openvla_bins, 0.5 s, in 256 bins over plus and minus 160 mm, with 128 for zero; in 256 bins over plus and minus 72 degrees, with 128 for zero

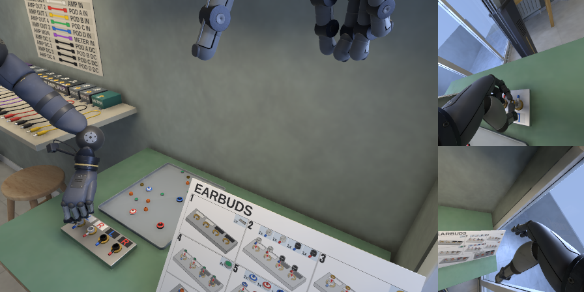R 45 -82 223, -6 87 49, 93 -13 34, 96, tips 15 -12 123, 21 106 124, 4 106 125, -13 107 122, -28 104 102. L -384 199 778, -5 87 49, 6 -49 87, 0, tips 17 -34 107, 19 -56 108, 7 -43 68, -10 -41 61, -22 -40 55. Base. Camera 618, 6 -87 -49

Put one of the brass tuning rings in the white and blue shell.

128 128 128 128 128 128 255 128 128 128 128 128 128 128 128 128 128 128 128 128 128 128 128 134 132 128 128 128 0 128 128 128 128 128 128 128 128 128 128 128 128 128 128 128 128 128 128
